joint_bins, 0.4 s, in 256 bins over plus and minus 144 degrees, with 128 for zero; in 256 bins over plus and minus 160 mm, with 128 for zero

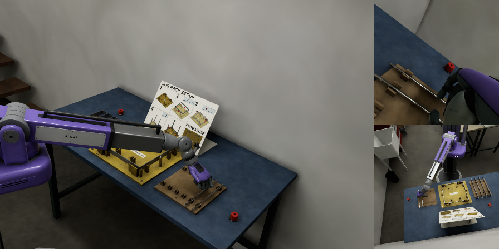R joints 14 77 196 -33 -55 70, 758 -255 37, 7 3 -100, 36 -93 0, 8, tips 17 29 104, 18 66 105, 6 36 86, -9 31 78, -18 32 71. Torso joints 698. Base. Camera -5 -1280 1105, 46 73 -50, 87 -49 9

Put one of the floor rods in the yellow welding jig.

128 127 131 128 129 128 21 128 129 128 128 128 128 128 128 128 128 128 128 128 128 128 128 128 128 128
